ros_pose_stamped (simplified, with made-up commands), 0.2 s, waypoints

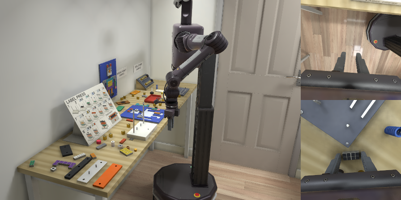R 60 -658 19, 0 0 -100, 93 37 0, 50. L 153 477 112, 0 -1 -100, -34 -94 0, 25. Base. Camera 224 1854 766, 3 -94 -34, -100 -3 1
right_pose: {position: {x: 0.0604, y: -0.6580, z: 0.0189}, orientation: {x: 0.560, y: 0.829, z: 0.001, w: 0.000}}
right_gripper: {position: 0.0505}
left_pose: {position: {x: 0.1534, y: 0.4769, z: 0.1124}, orientation: {x: 0.985, y: -0.171, z: 0.002, w: 0.002}}
left_gripper: {position: 0.0255}
base: {forward: 0.0000, left: 0.0000, turn_left: 0.000}

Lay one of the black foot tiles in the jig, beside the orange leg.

right_pose: {position: {x: 0.0605, y: -0.6580, z: 0.0189}, orientation: {x: 0.559, y: 0.829, z: 0.001, w: 0.001}}
right_gripper: {position: 0.0335}
left_pose: {position: {x: 0.1537, y: 0.4767, z: 0.1124}, orientation: {x: 0.985, y: -0.172, z: 0.002, w: 0.002}}
base: {forward: 0.0001, left: 0.0001, turn_left: 0.000}
